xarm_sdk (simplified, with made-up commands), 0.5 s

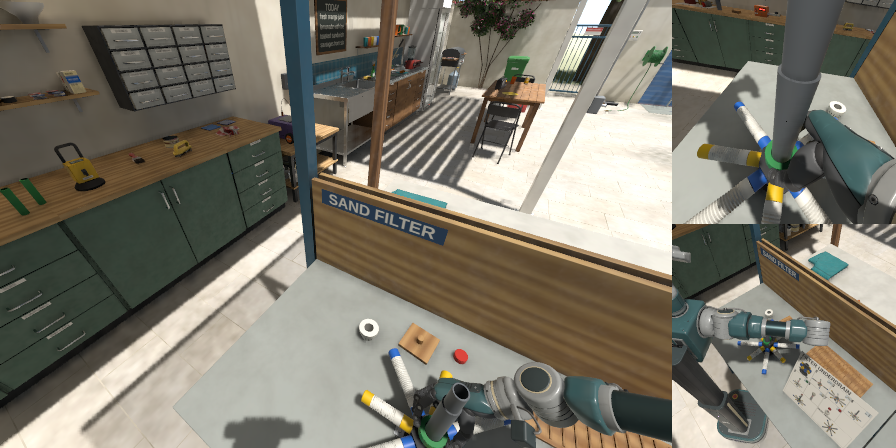R 277 -235 116, -31 38 -87, 78 63 0, 50, tips 16 14 124, 25 78 125, 7 81 126, -10 41 57, -22 41 52. Base. Camera 137 -18 768, 79 -11 -61, -14 -99 0
arm.set_servo_cartesian([277.3, -234.9, 116.0, -179.9, -29.1, 128.7])
arm.set_gripper_position(446)
arm.move_thumb(16.2, 14.4, 124.4)
arm.move_index(24.7, 78.5, 125.5)
arm.move_middle(7.5, 81.1, 126.3)
arm.move_ring(-9.7, 41.4, 56.5)
arm.move_little(-22.1, 40.5, 51.6)
base.move(0.0, 0.0, 0.0)

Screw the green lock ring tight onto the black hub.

arm.set_servo_cartesian([279.3, -231.9, 116.1, -180.4, -29.0, 172.0])
arm.set_gripper_position(554)
arm.move_thumb(15.2, 7.4, 124.4)
arm.move_index(23.8, 85.2, 125.6)
arm.move_middle(6.5, 85.4, 125.3)
arm.move_ring(-9.6, 40.4, 64.5)
arm.move_little(-21.1, 39.5, 56.6)
